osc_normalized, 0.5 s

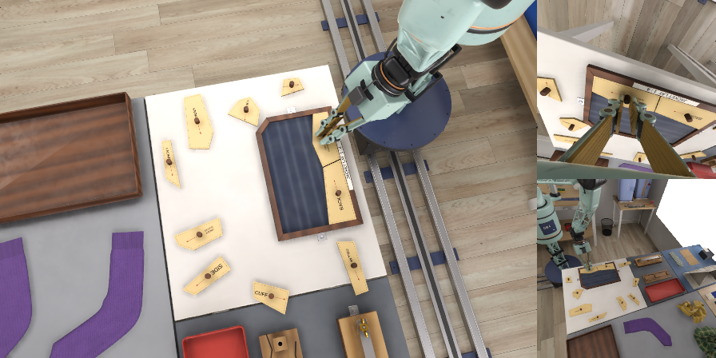R 606 42 41, 47 -14 -87, 29 96 0, 13. Base. Camera 1006 242 1033, -19 -20 -96, -77 64 2

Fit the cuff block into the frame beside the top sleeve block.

[0.008, 0.010, 0.157, 0.010, 0.010, 0.000, 0.66, 0.000, 0.000, 0.000]
